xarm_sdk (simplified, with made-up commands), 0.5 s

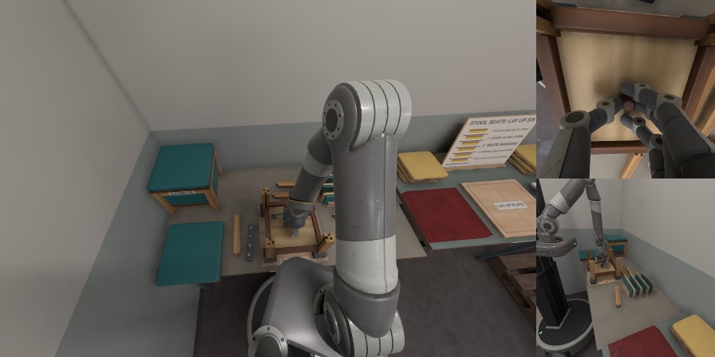R 364 179 114, 6 2 -100, 91 40 7, 18, tips 0 -17 175, 30 0 176, 0 24 179, -30 2 175. Base. Head 19 55. Camera 9 180 962, 55 18 -82, 32 -95 0
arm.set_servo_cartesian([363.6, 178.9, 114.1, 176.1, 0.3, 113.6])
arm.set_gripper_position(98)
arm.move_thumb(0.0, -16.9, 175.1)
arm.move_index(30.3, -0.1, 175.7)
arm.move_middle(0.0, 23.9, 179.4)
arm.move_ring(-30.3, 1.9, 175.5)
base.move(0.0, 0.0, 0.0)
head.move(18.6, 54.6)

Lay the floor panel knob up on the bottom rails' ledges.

arm.set_servo_cartesian([364.2, 179.3, 115.5, 175.9, 0.4, 113.5])
arm.set_gripper_position(259)
arm.move_thumb(0.0, -37.8, 175.2)
arm.move_index(30.3, 25.6, 177.5)
arm.move_middle(0.0, 39.7, 178.4)
arm.move_ring(-30.3, 29.2, 177.4)
base.move(0.1, 0.0, 0.0)
